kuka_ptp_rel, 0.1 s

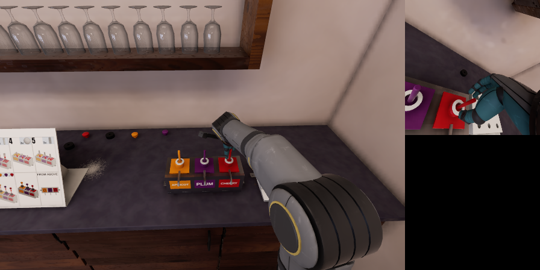R joints -19 8 -8 104 -33 43 61, 522 36 180, 0 1 -100, 87 -50 0, 39, tips 12 14 104, 18 65 106, 3 65 105. Torso joints 578. Base. Camera 25 156 662, 78 -3 -63, -4 -100 0

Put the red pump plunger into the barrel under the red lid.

PTP_REL {A1 0.06, A2 -0.55, A3 0.16, A4 -1.40, A5 0.71, A6 1.74, A7 -1.17}
GRIP(40.0)
